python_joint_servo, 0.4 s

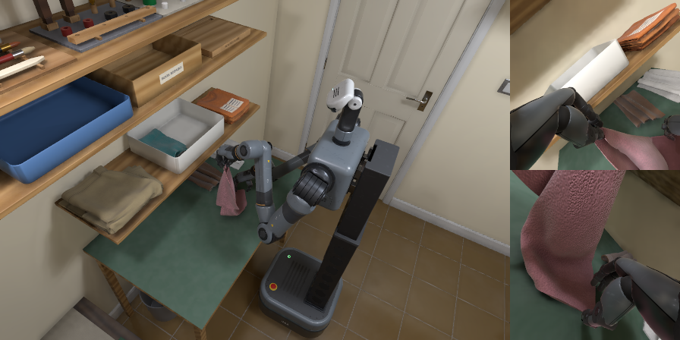R joints 13 33 -59 101 -1 -47 46, 481 -41 34, 6 2 -100, 89 44 6, 46, tips 17 15 124, 26 78 124, 6 78 125, -15 78 121. L joints 15 13 -23 141 1 -104 24, 480 124 372, 18 -3 -98, -97 16 -18, 0, tips 16 -35 124, 24 -52 125, 6 -50 125, -13 -48 121. Torso joints 746. Base. Camera -58 998 1365, 29 -64 -71, -88 -47 7
right.servo_j([0.219, 0.579, -1.022, 1.763, -0.013, -0.827, 0.799])
right.gripper.move(0.046)
right.move_thumb(0.017, 0.015, 0.124)
right.move_index(0.026, 0.078, 0.124)
right.move_middle(0.006, 0.078, 0.125)
right.move_ring(-0.015, 0.078, 0.121)
left.servo_j([0.255, 0.222, -0.408, 2.464, 0.015, -1.810, 0.412])
left.gripper.move(0.000)
left.move_thumb(0.016, -0.035, 0.124)
left.move_index(0.024, -0.052, 0.125)
left.move_middle(0.006, -0.050, 0.125)
left.move_ring(-0.013, -0.048, 0.121)
torso.move(0.746)
base.move(0.000, 0.000, 0.000)

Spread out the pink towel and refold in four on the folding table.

right.servo_j([0.236, 0.559, -1.039, 1.714, -0.021, -0.803, 0.810])
right.move_thumb(0.017, 0.016, 0.124)
right.move_middle(0.006, 0.079, 0.125)
right.move_ring(-0.016, 0.079, 0.121)
left.servo_j([0.256, 0.222, -0.406, 2.463, 0.017, -1.811, 0.411])
left.move_thumb(0.022, -0.071, 0.107)
left.move_index(0.022, -0.028, 0.114)
left.move_middle(0.006, -0.039, 0.119)
